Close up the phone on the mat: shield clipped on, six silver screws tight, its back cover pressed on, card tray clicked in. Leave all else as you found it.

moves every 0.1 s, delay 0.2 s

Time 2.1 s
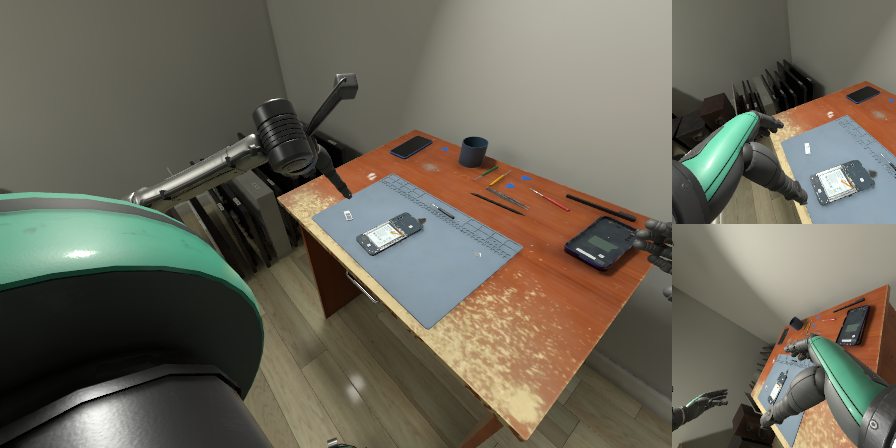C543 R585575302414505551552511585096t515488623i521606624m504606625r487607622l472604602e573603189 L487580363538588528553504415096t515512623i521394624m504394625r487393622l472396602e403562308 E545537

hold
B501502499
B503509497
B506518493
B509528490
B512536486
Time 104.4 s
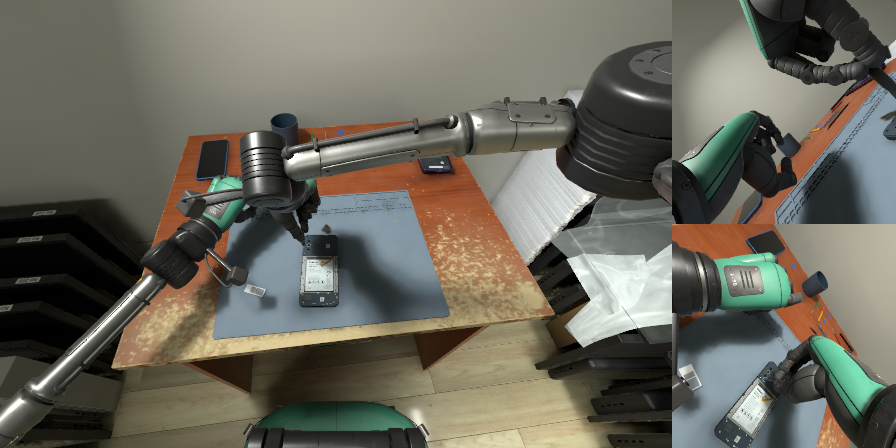C552 R485598322521597487483517597000t515536625i521547622m504552623r491533567l481534562e563528298 L462605350525564573463576447011t517471606i518435608m507456574r490460566l479461560e402586228 E500544

R500500500500502500500
R500500500500505500500
R500500500500509500500
R501500501500511500500
R501500501500512500500
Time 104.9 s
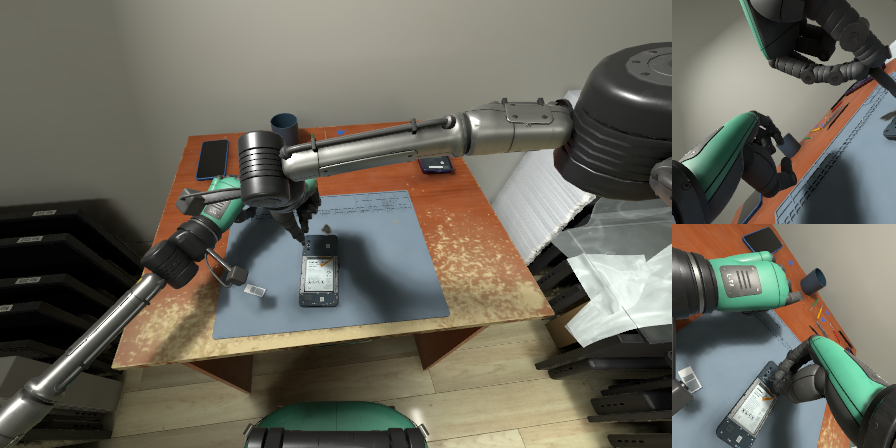C552 R485598322520597486487517598000t515536625i521547622m504552623r491533567l481534562e562529298 L462605350525564573463576447011t517471606i518435608m507456574r490460566l479461560e402586228 E500544

R501499501500512500500e492499500
R500499500500513500500
R500500501500513500500
R501501500499512499500
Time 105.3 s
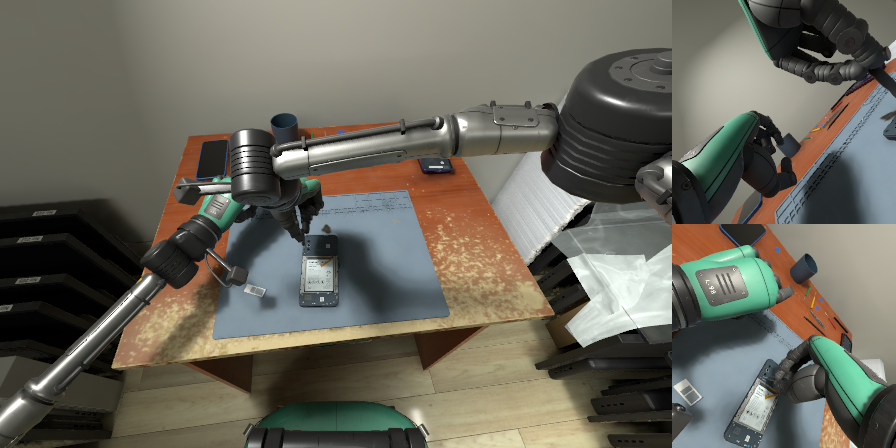C552 R485598322517597483504517598000t515536625i521547622m504552623r491533567l481534562e559529298 L462605350525564573463576447011t517471606i518435608m507456574r490460566l479461560e402586228 E500544

R501500501500512499500
R501500501500512500500
R500500500500512500500
R500500500500510500500
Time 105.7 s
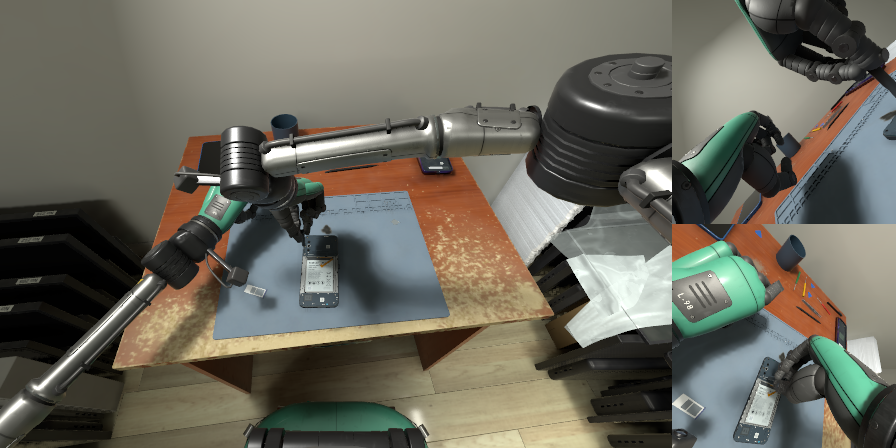C552 R486599323514597479523517596000t515536625i521547622m504552623r491533567l481534562e556531298 L462606350525564573463576447011t517471606i518435608m507456574r490460566l479461560e403586228 E500544

R500499500500507500500
R501499500500504500500
hold
R500500500
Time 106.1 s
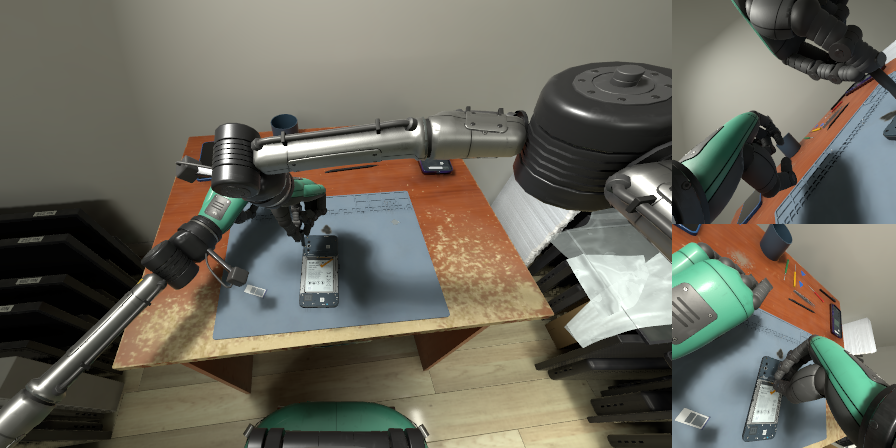C552 R486599323512597478533517593000t515536625i521547622m504552623r491533567l481534562e555532298 L462606350525564573463576447011t517471606i518435608m507456574r490460566l479461560e403586228 E500544

hold
hold
R500498500
R500496500500498500500
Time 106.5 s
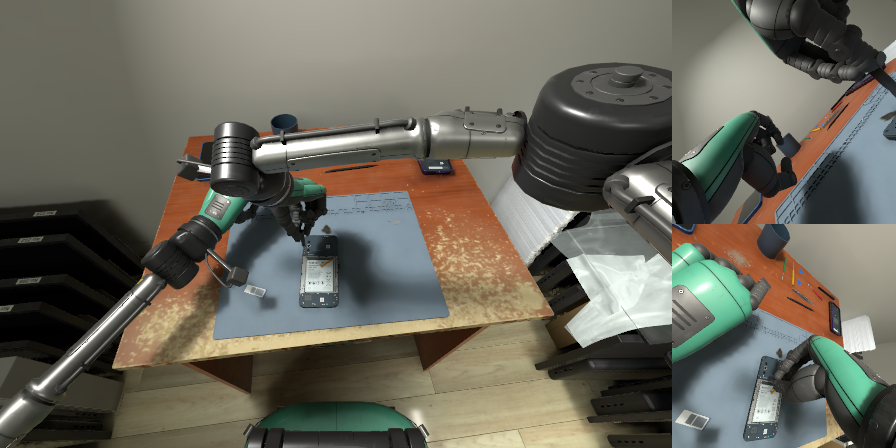C552 R486599323512597478534517593000t515536625i521547622m504552623r491533567l481534562e555532298 L462606350525564573463576447011t517471606i518435608m507456574r490460566l479461560e403586228 E500544

R500496499500490500500e505493501
R499498499500479500500e511491501
R499499498500464500500
R498499497500453500500
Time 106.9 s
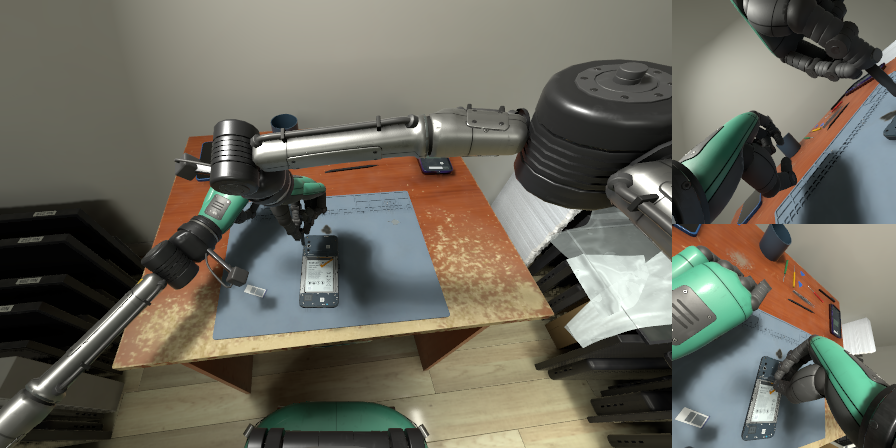C552 R486598323514597479525517595000t515536625i521547622m504552623r491533567l481534562e557530299 L462606350525564573463576447011t517471606i518435608m507456574r490460566l479461560e402586228 E500544

R499499496500448500500e532491497
R500500496500447501500e532492496
R500499496500447501500e532493495
R501501496500446500500e530497494
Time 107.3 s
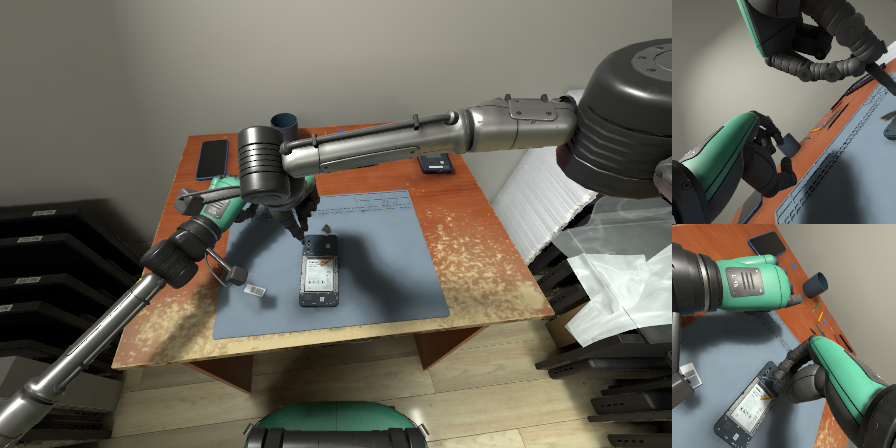C552 R485597322524597491464518591000t515536625i521547622m504552623r491533567l481534562e568526298 L462605350525564573463576447011t517471606i518435608m507456574r490460566l479461560e402586228 E500544

R501499496500446500500e525498494
R502499496500447501500e522500494
R503500497500448501500e517504495
R503500499500449501500
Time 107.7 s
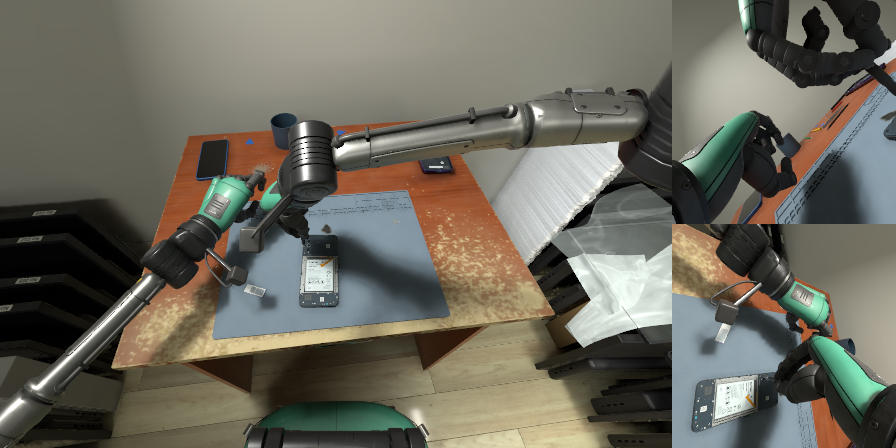C552 R486597320523597512408518534000t515536625i521547622m504552623r491533567l481534562e578525295 L462605350525564573463576447011t517471606i518435608m507456574r490460566l479461560e402586228 E500544

R503500499499449500500
R503500499499449500500
R503500500500448500500
R504500500500446501500e484514504
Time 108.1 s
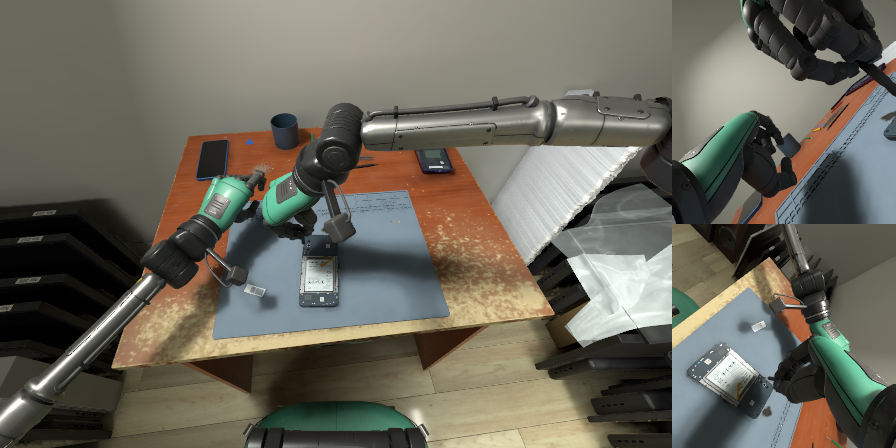C552 R486597320512597522405518474000t515536625i521547622m504552623r491533567l481534562e580530295 L462605350525564573463576447011t517471606i518435608m507456574r490460566l479461560e402586228 E500544

R504500500500446500500e476510506
R503499501500446500500e472506506
R502500501500454500500
R501500502500465500500
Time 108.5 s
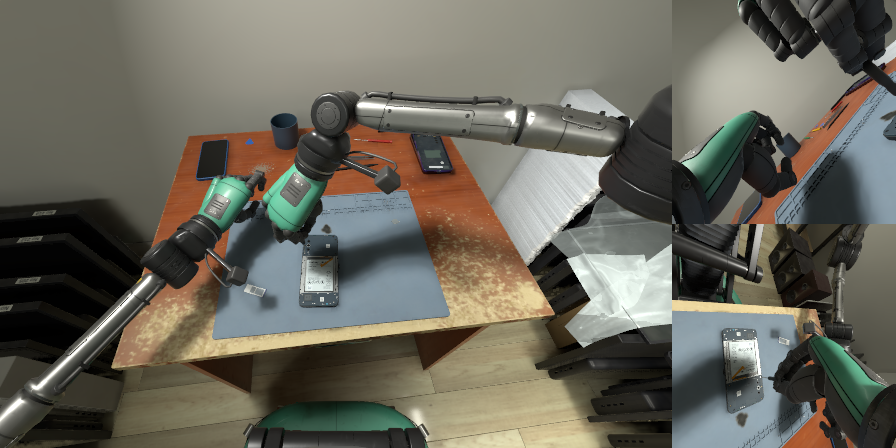C552 R487597320492597524455517413000t515536625i521547622m504552623r491533567l481534562e572535296 L462605350525564573463576447011t517471606i518435608m507456574r490460566l479461560e402586228 E500544

R501500501
R500500500501498499500
R500500500501509499500
R500501499500512500500
